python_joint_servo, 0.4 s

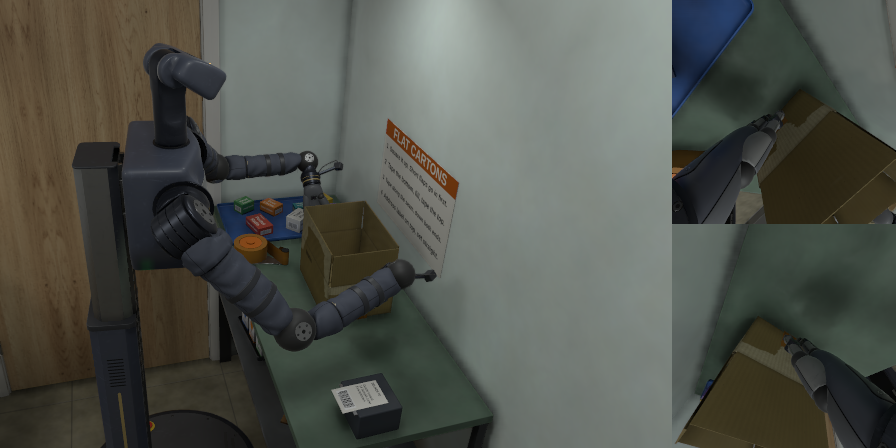R joints 41 13 -34 71 77 -86 117, 560 19 170, -9 99 -9, -12 -10 -99, 30, tips 56 104 74, 27 143 97, 4 154 102, -18 145 98, -40 125 83. L joints 21 48 -11 72 97 -90 81, 505 335 162, 1 -100 -9, -13 -9 99, 30, tips 56 -104 74, 27 -144 97, 5 -154 102, -17 -145 98, -39 -122 87. Torso joints 769. Base. Camera 71 -1348 1153, 23 83 -50, 97 -22 8
right.servo_j([0.712, 0.234, -0.588, 1.233, 1.346, -1.501, 2.048])
right.gripper.move(0.030)
right.move_thumb(0.056, 0.104, 0.074)
right.move_index(0.027, 0.143, 0.097)
right.move_middle(0.004, 0.154, 0.102)
right.move_ring(-0.018, 0.145, 0.098)
right.move_little(-0.040, 0.125, 0.083)
left.servo_j([0.365, 0.846, -0.192, 1.255, 1.699, -1.572, 1.409])
left.gripper.move(0.030)
left.move_thumb(0.056, -0.104, 0.074)
left.move_index(0.027, -0.144, 0.097)
left.move_middle(0.005, -0.154, 0.102)
left.move_ring(-0.017, -0.145, 0.098)
left.move_little(-0.039, -0.122, 0.087)
torso.move(0.769)
base.move(0.000, 0.000, 0.000)

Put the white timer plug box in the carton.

right.servo_j([0.582, 0.328, -0.552, 1.474, 1.315, -1.411, 1.995])
right.move_thumb(0.057, 0.104, 0.074)
left.servo_j([0.085, 0.909, -0.011, 1.383, 1.766, -1.470, 1.058])
left.gripper.move(0.029)
left.move_thumb(0.056, -0.104, 0.075)
left.move_index(0.027, -0.143, 0.097)
left.move_middle(0.005, -0.153, 0.103)
left.move_little(-0.039, -0.122, 0.086)
